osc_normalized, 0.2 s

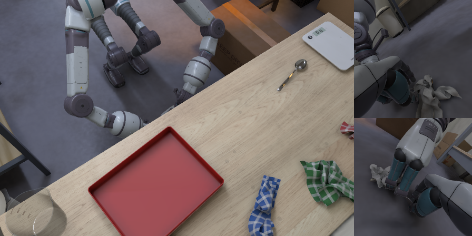R 661 -60 23, 0 1 -100, 21 98 1, 0, tips 22 51 152, 30 72 154, 6 68 154. L 579 -15 55, 0 0 -100, -1 100 0, 31, tips 22 -34 152, 30 -84 154, 6 -85 154. Base. Camera 1401 -523 1790, -41 29 -87, 58 82 0

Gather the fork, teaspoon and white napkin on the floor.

[0.000, 0.000, 0.000, 0.000, 0.000, 0.000, 1.00, 0.000, 0.000, 0.000, 0.000, 0.000, 0.000, 0.000, 0.000, 0.000, -0.010, 0.008, 0.109, 0.000, 0.000, 0.000, 0.66, 0.010, -0.082, -0.018, 0.000, 0.049, -0.009, 0.000, 0.028, -0.009, 0.000, 0.000, 0.000]
